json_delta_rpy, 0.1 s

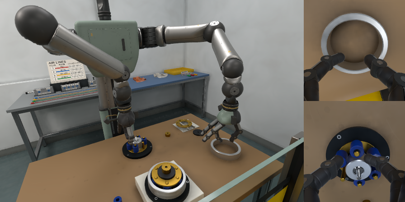R 358 -14 76, 0 0 -100, -100 -6 0, 31, tips 0 -26 145, 23 89 140, 0 22 146, -23 89 140. L 554 384 68, 1 -1 -100, 44 90 0, 29, tips 0 24 145, 23 -102 129, 0 -23 147, -23 -102 129. Base. Camera 981 -124 494, -87 34 -36, 38 92 -6

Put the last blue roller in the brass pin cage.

{"right": {"position": {"x": 21.9, "y": -9.4, "z": 6.3}, "grip": 0.32, "thumb": {"thumb_x": 0.0, "thumb_y": 1.9, "thumb_z": 0.2}}}
